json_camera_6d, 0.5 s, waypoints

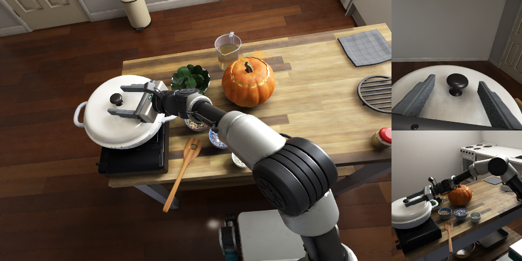R -258 -103 755, -88 -10 47, 31 -87 39, 85. Camera 819, -13 -45 -88
{"arm": {"position": [-0.258, -0.103, 0.755], "rotation": [-0.368, -0.490, -0.790, 0.307, -0.866, 0.394], "gripper": 0.085}}

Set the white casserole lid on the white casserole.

{"arm": {"position": [-0.223, -0.127, 0.673], "rotation": [-0.494, -0.496, -0.714, 0.306, -0.868, 0.392], "gripper": 0.085}}
